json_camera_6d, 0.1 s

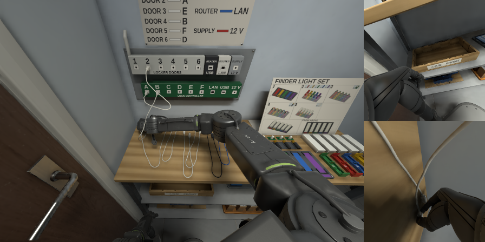R -200 40 716, 9 9 99, -99 -8 9, 2, tips 13 27 104, 14 47 106, 6 37 56, -8 34 51, -18 34 46. L -103 442 505, 39 76 53, 28 45 -85, 81, tips 13 10 103, 18 -89 104, 3 -90 105, -11 -90 102, -24 -88 86. Base. Head -24 40. Camera 1325, 0 -76 -64
{"right": {"position": [-0.200, 0.040, 0.716], "rotation": [-0.089, 0.993, -0.081, -0.992, -0.081, 0.095], "gripper": 0.002, "thumb": [0.013, 0.027, 0.104], "index": [0.014, 0.047, 0.106], "middle": [0.006, 0.037, 0.056], "ring": [-0.008, 0.034, 0.051], "little": [-0.018, 0.034, 0.046]}, "left": {"position": [-0.103, 0.442, 0.505], "rotation": [0.880, -0.473, 0.034, 0.276, 0.451, -0.849], "gripper": 0.081, "thumb": [0.013, 0.010, 0.103], "index": [0.018, -0.089, 0.104], "middle": [0.003, -0.090, 0.105], "ring": [-0.011, -0.090, 0.102], "little": [-0.024, -0.088, 0.086]}, "base": [0.000, 0.000, 0.000], "head": [-0.420, 0.699]}

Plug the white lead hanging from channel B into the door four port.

{"right": {"position": [-0.199, 0.039, 0.716], "rotation": [-0.089, 0.993, -0.081, -0.992, -0.081, 0.095], "gripper": 0.000, "thumb": [0.014, 0.037, 0.101], "index": [0.015, 0.037, 0.102], "middle": [0.006, 0.036, 0.054], "ring": [-0.009, 0.034, 0.050], "little": [-0.018, 0.034, 0.045]}, "left": {"position": [-0.103, 0.442, 0.506], "rotation": [0.880, -0.473, 0.035, 0.276, 0.450, -0.849], "gripper": 0.081, "thumb": [0.013, 0.010, 0.103], "index": [0.018, -0.089, 0.104], "middle": [0.003, -0.089, 0.105], "ring": [-0.011, -0.090, 0.102], "little": [-0.024, -0.088, 0.086]}, "base": [0.000, 0.000, 0.000], "head": [-0.419, 0.699]}
